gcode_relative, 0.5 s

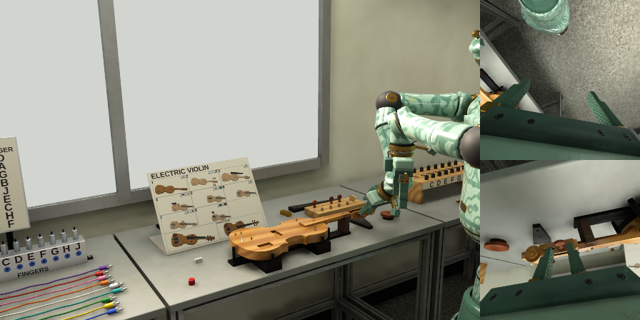R 438 -161 90, 46 -51 -73, 74 67 0, 27. L 380 221 269, 0 0 -100, 0 100 0, 110. Base. Camera 576 1511 684, 19 -95 -23, -98 -19 -3

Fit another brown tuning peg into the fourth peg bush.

T1 G91 G1 X18.9 Y-43.3 Z42.9 A18.4 B-12.9 C-26.6 S35.4
